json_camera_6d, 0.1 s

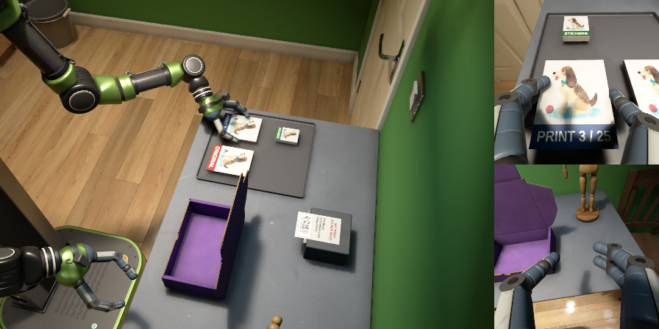R -264 265 907, 80 52 29, -29 77 -57, 48, tips 0 -33 145, 12 32 147, -12 32 147. L -25 -124 1384, 75 51 42, -27 81 -51, 90, tips 0 55 146, 12 -46 148, -12 -59 146. Base. Camera 1062, 0 -60 -80
{"right": {"position": [-0.264, 0.265, 0.907], "rotation": [0.524, -0.376, -0.764, -0.290, 0.765, -0.575], "gripper": 0.048, "thumb": [0.000, -0.033, 0.145], "index": [0.012, 0.032, 0.147], "middle": [-0.012, 0.032, 0.147]}, "left": {"position": [-0.025, -0.124, 1.384], "rotation": [0.604, -0.267, -0.751, -0.274, 0.815, -0.511], "gripper": 0.090, "thumb": [0.000, 0.055, 0.146], "index": [0.012, -0.046, 0.148], "middle": [-0.012, -0.059, 0.146]}, "base": [0.000, 0.000, 0.000]}

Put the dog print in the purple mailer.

{"right": {"position": [-0.263, 0.265, 0.907], "rotation": [0.524, -0.376, -0.765, -0.290, 0.766, -0.574], "gripper": 0.048, "thumb": [0.000, -0.034, 0.146], "index": [0.012, 0.032, 0.147], "middle": [-0.012, 0.032, 0.147]}, "left": {"position": [-0.030, -0.145, 1.351], "rotation": [0.608, -0.266, -0.748, -0.275, 0.814, -0.512], "gripper": 0.078, "thumb": [0.000, 0.052, 0.146], "index": [0.012, -0.050, 0.147], "middle": [-0.012, -0.050, 0.147]}, "base": [0.000, 0.000, 0.000]}
